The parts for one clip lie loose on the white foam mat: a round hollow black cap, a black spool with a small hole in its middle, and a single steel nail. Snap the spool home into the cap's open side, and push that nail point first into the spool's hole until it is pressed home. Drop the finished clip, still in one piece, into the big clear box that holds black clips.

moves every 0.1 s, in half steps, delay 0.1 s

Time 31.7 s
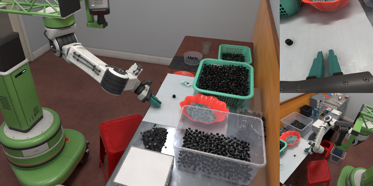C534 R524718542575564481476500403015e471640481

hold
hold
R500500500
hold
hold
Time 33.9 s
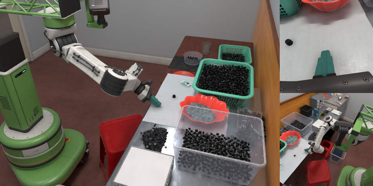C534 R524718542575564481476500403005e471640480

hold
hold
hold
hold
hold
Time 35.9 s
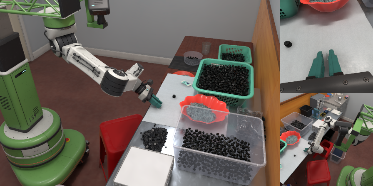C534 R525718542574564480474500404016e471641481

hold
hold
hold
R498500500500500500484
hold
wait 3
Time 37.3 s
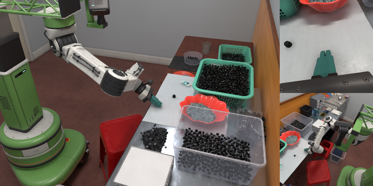C534 R525715543572566480469504405002e470640480

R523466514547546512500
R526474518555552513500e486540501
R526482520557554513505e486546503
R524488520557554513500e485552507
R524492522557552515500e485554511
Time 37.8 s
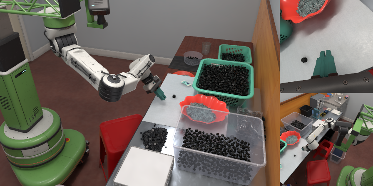C534 R531709547556582485433534435003e466651479

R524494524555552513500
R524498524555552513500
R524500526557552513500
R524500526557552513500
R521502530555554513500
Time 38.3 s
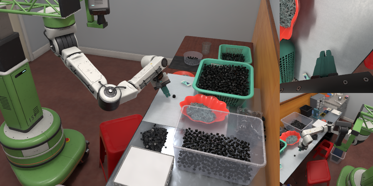C534 R538708554541591510409541502002e462666484

R519504530555554515500
R519506530557552513500
R519508530555552513500
R518508526549548512500
R514508523543540510500
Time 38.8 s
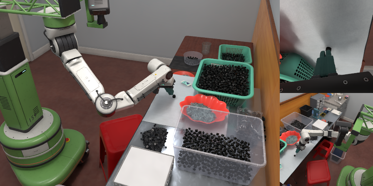C534 R543710562540585535420514559002e456682493

R509508515532530507500
R505508510522520504500
R502504504512510503500
hold
hold
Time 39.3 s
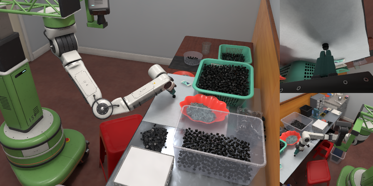C534 R544711564543579543431498572002e452688497

hold
R500502502
R500506502
R500510502
R500510500
R500510500
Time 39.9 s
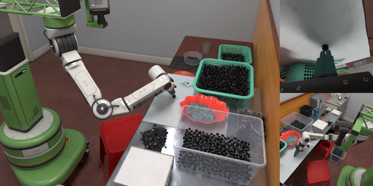C534 R545713564543580543431498572002e452689497

R500508500
R500508500e498500496
R500506500
R500506500
hold
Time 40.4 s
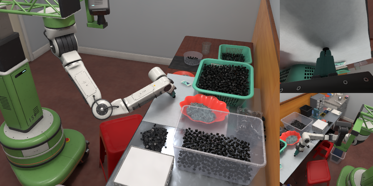C534 R545715564543580543431498572002e451689497

hold
hold
hold
hold
hold
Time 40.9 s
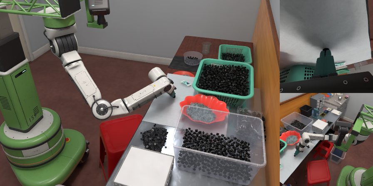C534 R545715564543580543431498572002e451689497

R500500500
R500504500
R500506500
R500508500
R500508500
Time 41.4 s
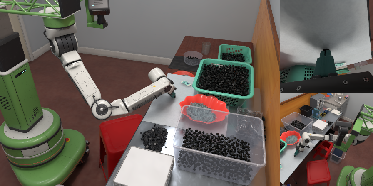C534 R545716564543579543431498572002e451690497

R500510500
R498510500
R498512500
R500514500
R500512500498500502500
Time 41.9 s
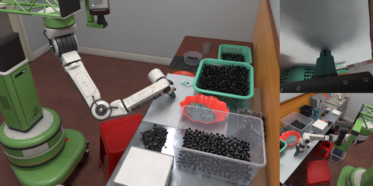C534 R545717564544579543431499572001e450691498

R500510500498500502505
R500506500498500502490
hold
hold
hold
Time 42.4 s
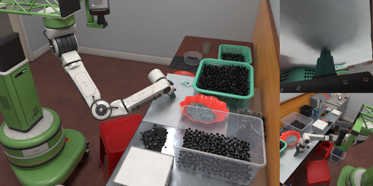C534 R545718564543579543431499572000e450691498

hold
hold
hold
hold
R498494502500500500524
R496490504
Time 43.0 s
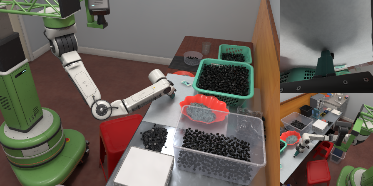C534 R545718564543580542431499572000e450690498

R493488507
R493490511
R497494512
R501498510
R507500509
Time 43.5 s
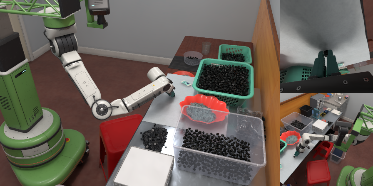C534 R544716567543580542431499572019e451690498

R509500511
hold
R502500502
hold
hold
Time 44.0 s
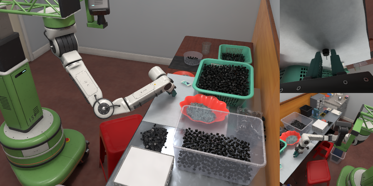C534 R545716568543580542431499572024e453690499

hold
R500500500500500500495
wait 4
R500498500500500500495
hold
R500500500500500500496
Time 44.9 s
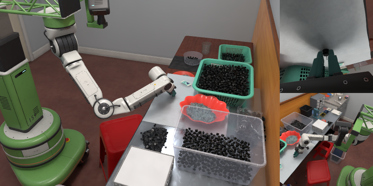C534 R545716568543580542431499572014e453690499

hold
R500500500500500500497
hold
R500498500500500500497
hold
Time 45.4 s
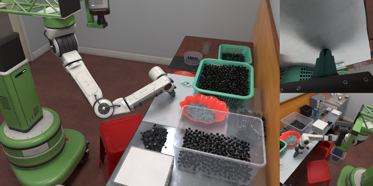C534 R545716568543580543431499572002e453690499

hold
R498498500
R498494500
R500488500500500500505
R500480500
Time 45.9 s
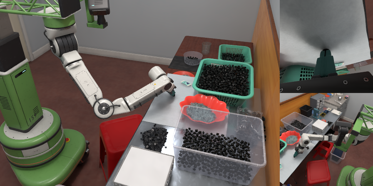C534 R545715568543580542431499572002e453689499

R500474500
R500470500
R500474500
hold
hold
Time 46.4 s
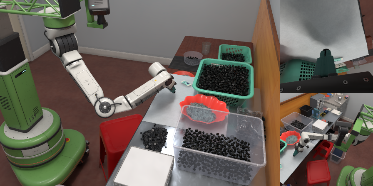C534 R545709568543580542431499572002e455687498

R500500502
hold
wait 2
R503470488
R506440474
R510412453498506502500
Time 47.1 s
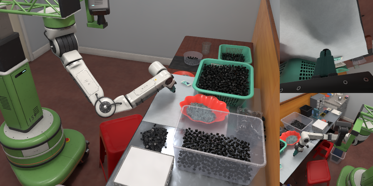C534 R546703566543580542431499572002e457684496

R514400435498514504500
R518400413497522508500
R521412397497526510500e518460478
R524426386495528510500e514480497
R527440382495530510500e516486503
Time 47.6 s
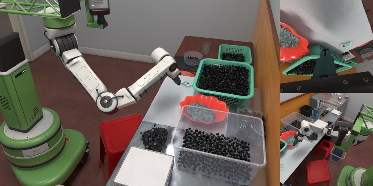C534 R551680542545584532446497584002e462673489

R527450376495534510500e516476497
R528460370493534511500e515468489
R530468368493534511500e514458481
R530476366493534511500e512452477
R530482364495534510500
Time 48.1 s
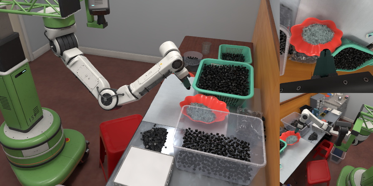C534 R557670512543589516471497596002e466664486

R530488364495532510500
R530498364493530509500
R530508364493528507500
R530524368495520506500
R529542374498512504500
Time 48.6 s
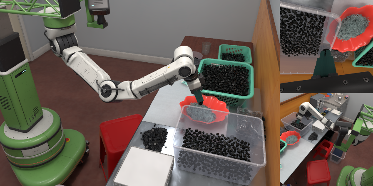C534 R566670473537593501499499600002e469649481

R526568392
R520592409
R513604439496500498500
R507598464
R503580484
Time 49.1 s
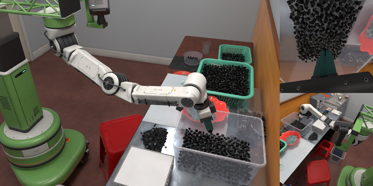C534 R571692453537593500501500600002e472645483

R501558494500500500528
R500530500
R500510500
R500502500498500500500
R500500500
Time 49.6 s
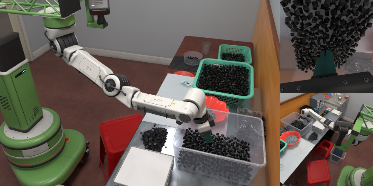C534 R571700452537593500501500600009e472647484

hold
hold
hold
hold
hold
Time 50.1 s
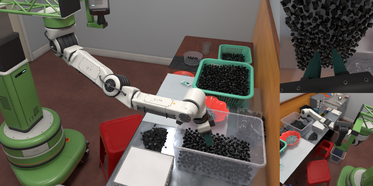C534 R571700452537593499501500600030e472647484

hold
hold
hold
hold
hold
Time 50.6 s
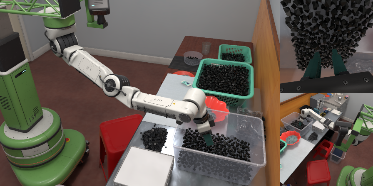C534 R571700452537593499501500600030e472647484

hold
hold
R498476500
R498452502
R492426503
R485414509
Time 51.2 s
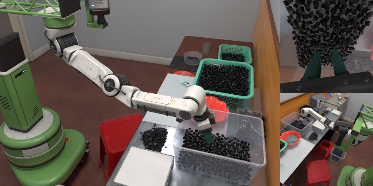C534 R571693452537593499501500600030e471645482

R477406514e482496480
R468412517
R464424521
R462436521
R468456519
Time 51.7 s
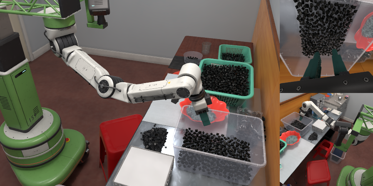C534 R563671457537593499501501600030e465645476

R477472514
R487486507
hold
hold
hold
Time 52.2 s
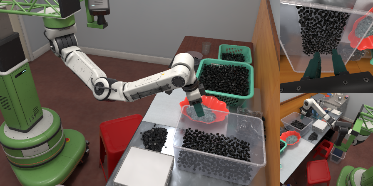C534 R559666459537593499501500600030e463646475

hold
hold
hold
hold
hold
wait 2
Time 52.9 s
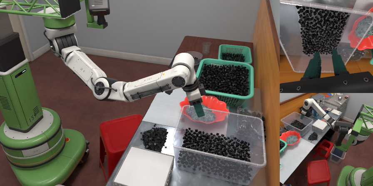C534 R559666459537593499501500600030e464646475

hold
hold
hold
hold
hold
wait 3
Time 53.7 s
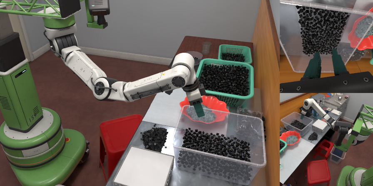C534 R559666459537593499501500600030e464646475

hold
hold
hold
hold
hold
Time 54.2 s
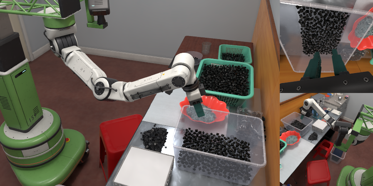C534 R559666459537593499501500600030e464646475

hold
hold
hold
hold
hold
hold
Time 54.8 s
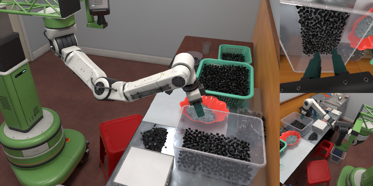C534 R559666459537593499501500600030e464646475

hold
hold
hold
hold
hold
hold
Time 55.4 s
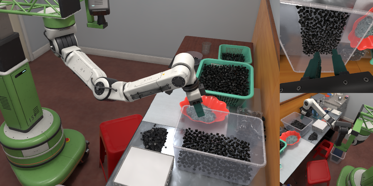C534 R559666459537593499501500600030e464646475

hold
hold
hold
hold
hold
